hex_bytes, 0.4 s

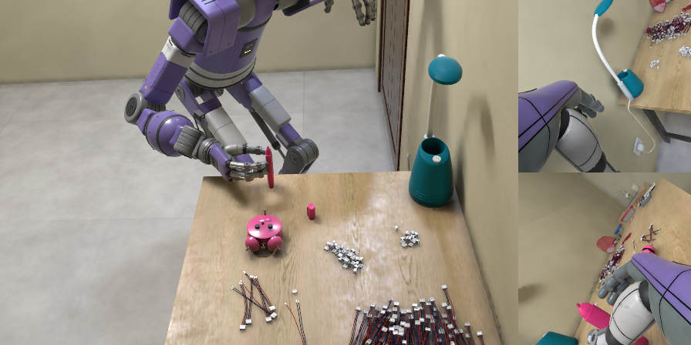R -61 831 1155, 100 -2 -9, -9 1 -100, 43, tips 15 18 124, 23 76 126, 6 76 125, -10 40 66. L 157 600 1408, 0 100 0, -66 0 75, 96, tips 15 12 123, 21 -106 124, 4 -106 125, -13 -107 122. Camera 913, -5 60 80, 100 9 0

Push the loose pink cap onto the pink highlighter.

85E8786CC8236C37E88C5800800800800800800800800800800800800800800800800800800000800800800800800800800800800800800800
